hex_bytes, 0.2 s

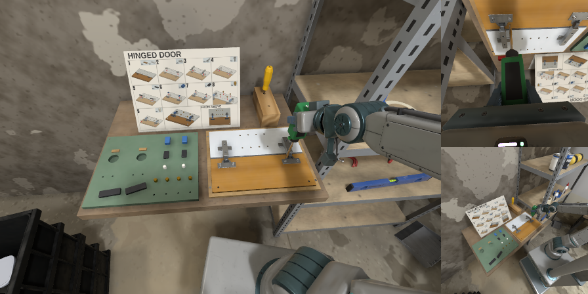R 226 392 429, -11 65 75, -99 0 -15, 42. Base. Camera 587, 0 77 64, 100 0 0

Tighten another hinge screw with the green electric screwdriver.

7098C973E80B80480AB5F800800800
